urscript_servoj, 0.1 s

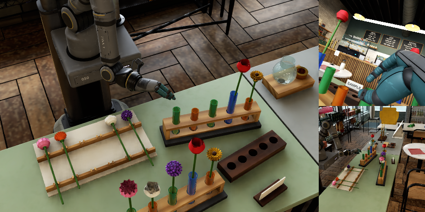R joints -20 25 -13 140 -29 -76 37, 468 171 158, 47 65 -61, 73 11 68, 8, tips 13 25 104, 13 54 105, 6 37 62. Torso joints 492. Base. Camera 1240 -207 1102, -60 26 -75, 40 92 0
servoj([-0.3504, 0.4446, -0.2339, 2.4518, -0.5085, -1.3180, 0.6418])
rq_move(229)
set_thumb([0.013, 0.025, 0.104])
set_index([0.013, 0.054, 0.105])
set_middle([0.006, 0.037, 0.062])
set_torso([0.492])
set_base([0.000, 0.000, 0.0000])

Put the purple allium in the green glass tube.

servoj([-0.2786, 0.5197, -0.3309, 2.3916, -0.7895, -1.4136, 0.5998])
set_thumb([0.013, 0.025, 0.105])
set_index([0.013, 0.054, 0.106])
set_middle([0.005, 0.037, 0.062])
